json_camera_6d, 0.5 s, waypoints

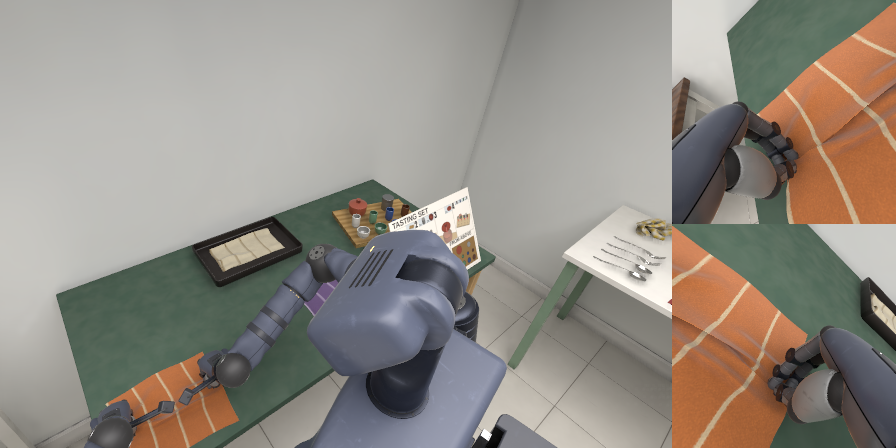R -323 419 989, -10 78 62, -65 -52 55, 0, tips 15 46 121, 24 49 123, 4 53 124, -10 43 56, -22 42 51. L -480 486 879, -9 78 62, 60 54 -59, 0, tips 16 -44 122, 23 -54 125, 6 -51 123, -10 -43 56, -22 -41 51. Base. Camera 1760, 7 -80 -59
{"right": {"position": [-0.323, 0.419, 0.989], "rotation": [-0.750, 0.347, -0.563, -0.653, -0.523, 0.548], "gripper": 0.000, "thumb": [0.015, 0.046, 0.121], "index": [0.024, 0.049, 0.123], "middle": [0.004, 0.053, 0.124], "ring": [-0.010, 0.043, 0.056], "little": [-0.022, 0.042, 0.051]}, "left": {"position": [-0.480, 0.486, 0.879], "rotation": [0.797, -0.317, 0.514, 0.598, 0.540, -0.592], "gripper": 0.000, "thumb": [0.016, -0.044, 0.122], "index": [0.023, -0.054, 0.125], "middle": [0.006, -0.051, 0.123], "ring": [-0.010, -0.043, 0.056], "little": [-0.022, -0.041, 0.051]}, "base": [0.000, 0.000, 0.000]}

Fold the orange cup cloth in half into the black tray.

{"right": {"position": [-0.323, 0.410, 0.983], "rotation": [-0.750, 0.349, -0.562, -0.653, -0.521, 0.550], "gripper": 0.000, "thumb": [0.020, 0.073, 0.105], "index": [0.019, 0.036, 0.117], "middle": [0.004, 0.035, 0.115], "ring": [-0.010, 0.043, 0.056], "little": [-0.022, 0.042, 0.052]}, "left": {"position": [-0.482, 0.478, 0.873], "rotation": [0.795, -0.315, 0.518, 0.599, 0.536, -0.595], "gripper": 0.000, "thumb": [0.021, -0.074, 0.104], "index": [0.019, -0.036, 0.116], "middle": [0.005, -0.038, 0.116], "ring": [-0.010, -0.043, 0.057], "little": [-0.022, -0.041, 0.052]}, "base": [0.000, 0.000, 0.000]}
